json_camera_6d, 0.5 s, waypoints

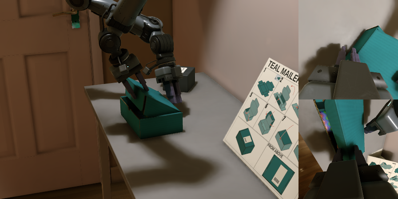R -34 -28 1683, 45 77 44, 84 -54 10, 39. L 93 4 1773, 23 97 -4, -68 13 -73, 19. Base. Camera 706, -4 -93 -36
{"right": {"position": [-0.034, -0.028, 1.683], "rotation": [-0.316, -0.327, 0.891, 0.835, -0.541, 0.097], "gripper": 0.039}, "left": {"position": [0.093, 0.004, 1.773], "rotation": [0.700, -0.195, -0.687, -0.675, 0.134, -0.725], "gripper": 0.019}, "base": [0.000, 0.000, 0.000]}

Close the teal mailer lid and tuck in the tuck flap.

{"right": {"position": [-0.039, -0.012, 1.688], "rotation": [-0.317, -0.327, 0.890, 0.762, -0.647, 0.033], "gripper": 0.028}, "left": {"position": [0.092, 0.004, 1.773], "rotation": [0.700, -0.194, -0.687, -0.676, 0.133, -0.725], "gripper": 0.020}, "base": [0.000, 0.000, 0.000]}
